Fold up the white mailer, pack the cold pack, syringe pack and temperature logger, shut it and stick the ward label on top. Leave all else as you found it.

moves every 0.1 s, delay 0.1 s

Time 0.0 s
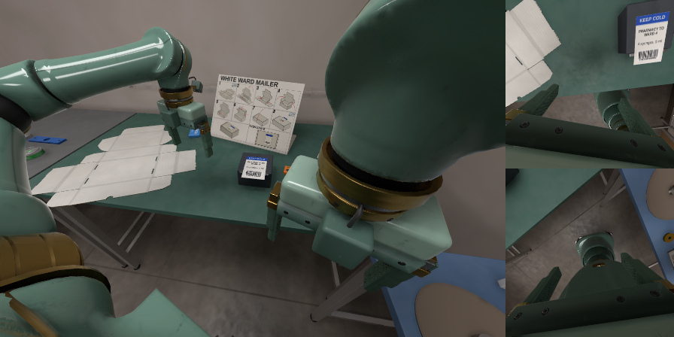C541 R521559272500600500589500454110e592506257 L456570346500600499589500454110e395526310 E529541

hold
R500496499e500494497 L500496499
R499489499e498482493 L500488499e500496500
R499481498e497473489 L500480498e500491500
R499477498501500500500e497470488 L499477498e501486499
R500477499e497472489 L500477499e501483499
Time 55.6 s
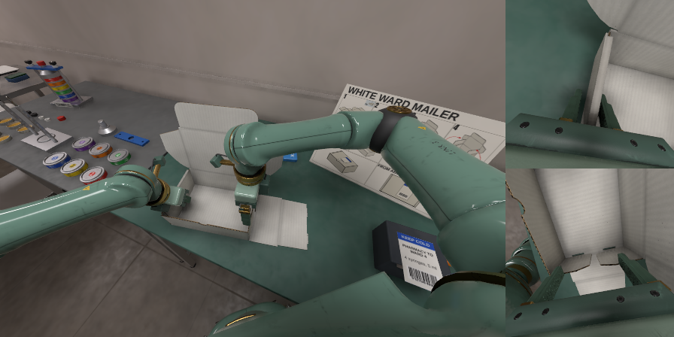C548 R497606309500600500515500599100e569552323 L441623322508591542599499484030e383563253 E484548

R521480498499517500460 L501501500
R531483497500524500460 L501503500
R537492496500529500466 L501505500500500500497
R539500496500532500500 L501507500
R538505496500533500500 L501508499
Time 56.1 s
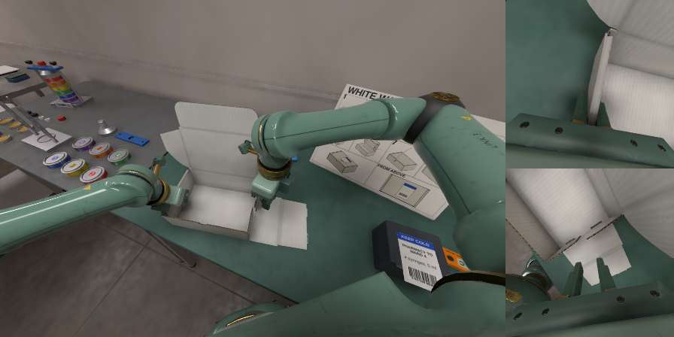C548 R512601308499600500552501585026e582544322 L441623322507591542599500484009e383563253 E484548

R535510495499534499500e536503483 L501509499
R533513493499533499500
R532515494500533499500
R532517494500533499500
R532520493500532499500
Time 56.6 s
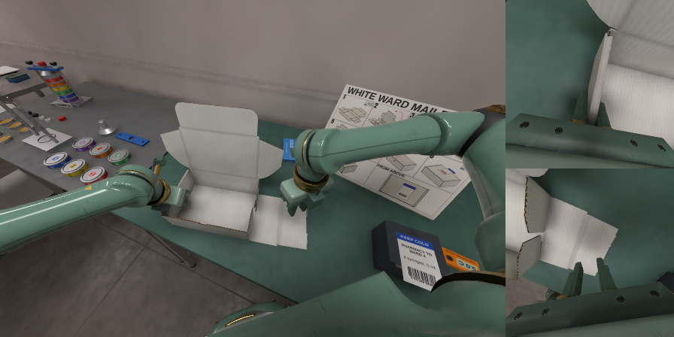C548 R531608306499600500593501537026e602545312 L441623322507591542599500484009e383563253 E484548

R532524493500531499500
R530530494500528499500
R525534495500523498500
R516529497500514498500
R507521499500507499500
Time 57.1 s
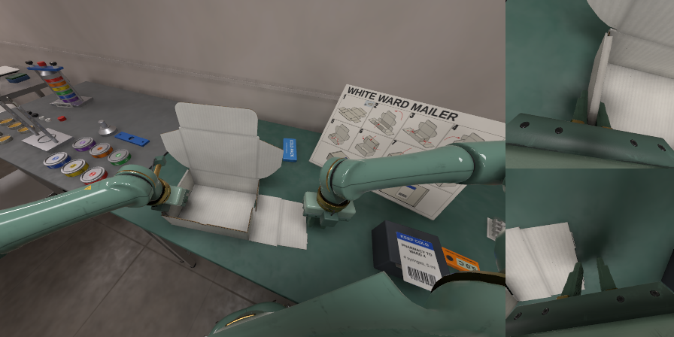C548 R546623303501600499599499486026e616550300 L441623322507591542599500484009e383563253 E484548

R502512500
hold
hold
R498503501
R496501503
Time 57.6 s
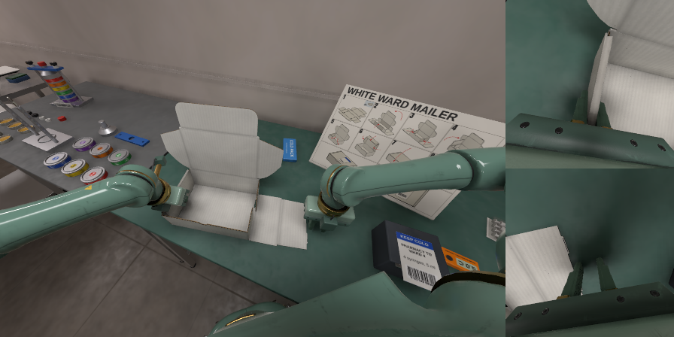C548 R547626303501600500598499483026e617552299 L441623322507591542599500484009e383563253 E484548

R494500503499500500500
R492500504
hold
R498499501
R498497501
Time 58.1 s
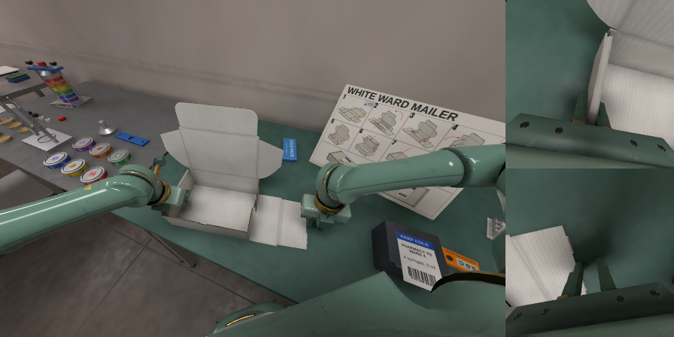C548 R545626303501600499598499482026e615552300 L441623322507591542599500484009e383563253 E484548

R498493501
R496487501500500501500
R494483502501500503500
R491480503502500506500
R487479504502500509500
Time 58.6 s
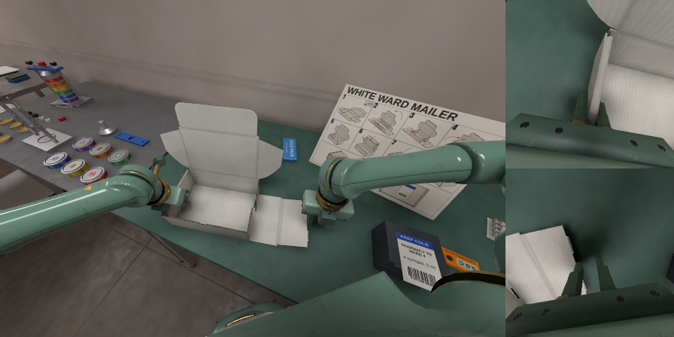C548 R544621304499600499598501482025e616550300 L440623322507591542599500484009e383563253 E484548

R482480504503499512500
R478483505503500515500
R476488506503500517500
R476495506504500517500
R479503505504500515500
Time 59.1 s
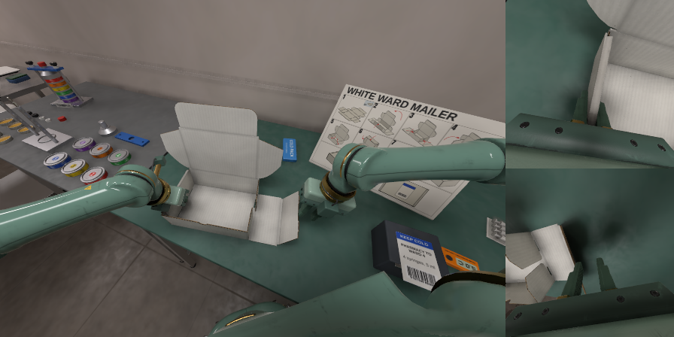C548 R535612306475597503595526483026e620547295 L440623322507591542599500484009e383563253 E484548

R483510504503500513500
R489517503502500509500
R493522502501500505500
R495521501
R496515501
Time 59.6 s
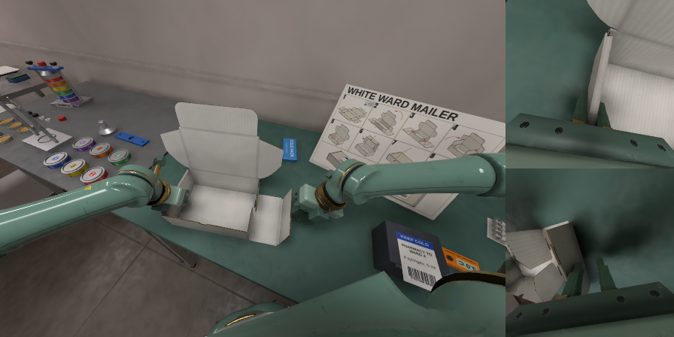C548 R529620307459591507589542484026e622551293 L441623322507591542599500484009e383563253 E484548

R494500501
R491485502500500499500
R485477504500500498500
R480475505
R476477506
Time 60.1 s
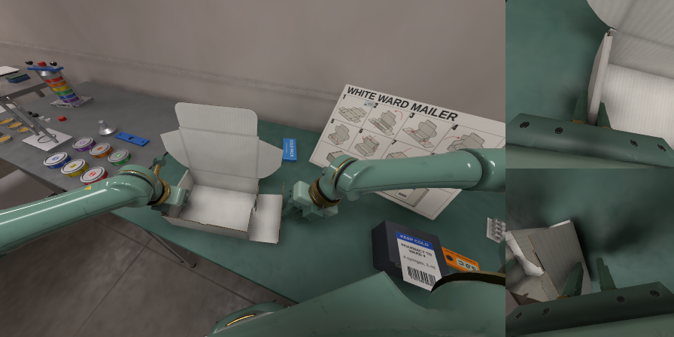C548 R524615307460591507590541484025e619552297 L440623322507591542599500484009e383563253 E484548

R473481507
R470486508503501500500e472498527
R469490510506503499500
R470495511509504498500
R472499511511505497500
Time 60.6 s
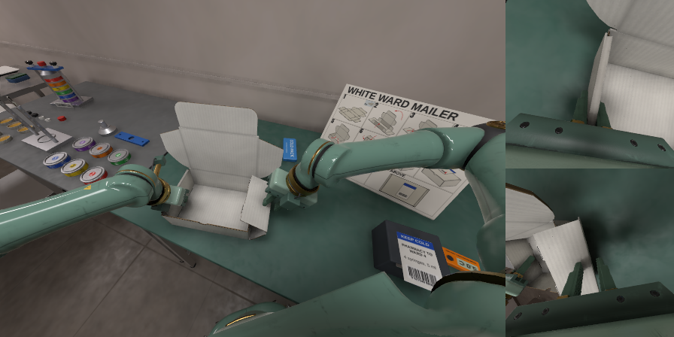C548 R509606310461591513590541484026e605551309 L441623322507591542599500484009e383563253 E484548

R476503510513506496500
R481505509514506497500
R489504506509504498500
hold
hold
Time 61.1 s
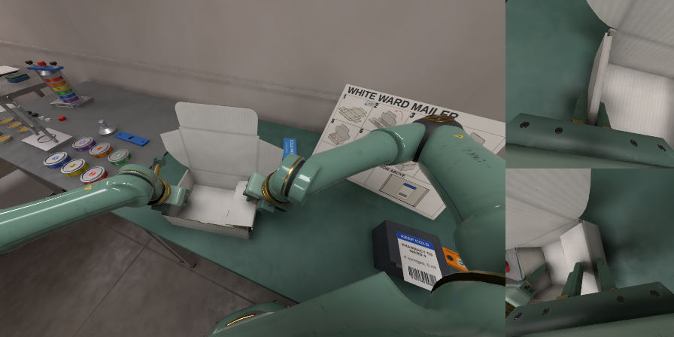C548 R499607313465588533590541484026e588554319 L441623322507591542599500484009e383563254 E484548

hold
R499507504503502493500
R497511505506504487500
R499516505506504483500
R502522505504502481500e463513506
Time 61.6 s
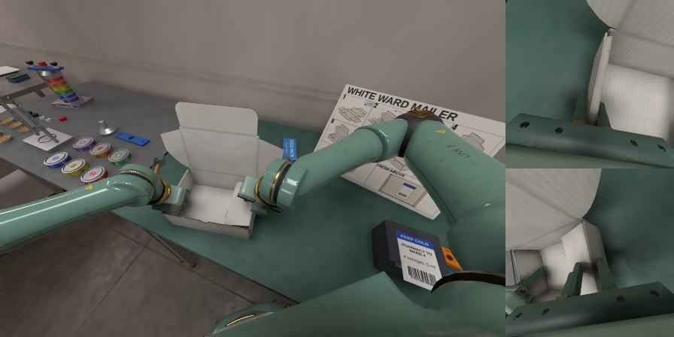C548 R498607314475588540593534484027e580553322 L441623323507591542599500484009e383563254 E484548

R502529506501501481500e474550493
R500501503499500501500 L500502503500500500500
R500501503
hold
hold
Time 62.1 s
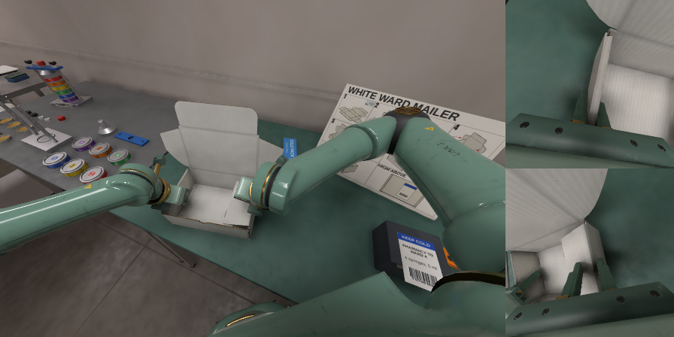C548 R497606313479588543594531484027e575552322 L441623323507591542599500484009e383563253 E484548

R501503500500500498500
R501502500500500500500
R502500502500500507500
R503497503500499514500
R503496502500499517500
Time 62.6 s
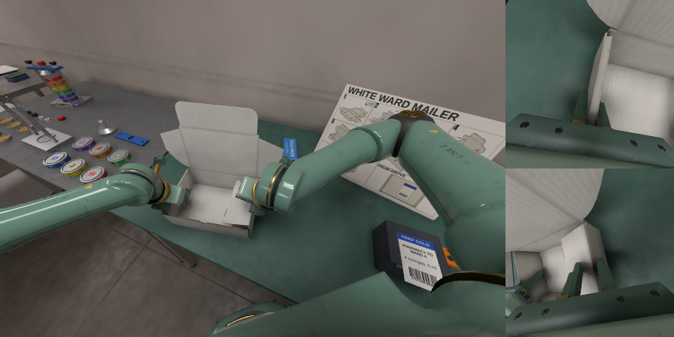C548 R498606314472586543591537484027e578553321 L441623323507591542599500484009e383563253 E484548

R501496501501499516500
R501498500501499509500
hold
R500500500
hold
